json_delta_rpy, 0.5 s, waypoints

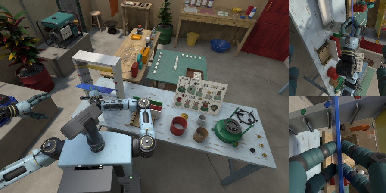R 548 146 309, 92 32 -25, 31 -15 94, 0, tips 18 -6 130, 19 9 131, -19 8 130, -19 -7 131. L 290 333 438, 65 -53 -55, 48 -28 84, 112, tips 19 66 131, 19 -66 131, -19 -66 131, -19 66 131. Base. Camera -252 -185 1098, 68 -5 -73, -4 -100 3

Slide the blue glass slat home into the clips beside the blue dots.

{"right": {"position": {"x": 70.5, "y": -19.4, "z": -40.5}, "rotation": {"roll": -1.5, "pitch": -0.6, "yaw": -2.8}, "thumb": {"thumb_x": 0.0, "thumb_y": 19.8, "thumb_z": -11.8}, "index": {"index_x": 0.0, "index_y": -32.8, "index_z": -22.6}, "middle": {"middle_x": 0.0, "middle_y": -31.0, "middle_z": -22.0}, "ring": {"ring_x": 0.0, "ring_y": 30.8, "ring_z": -21.2}}, "left": {"position": {"x": -0.7, "y": 0.2, "z": -0.1}}, "base": {"forward": 0.2, "left": -0.1, "turn_left": 0.0}}
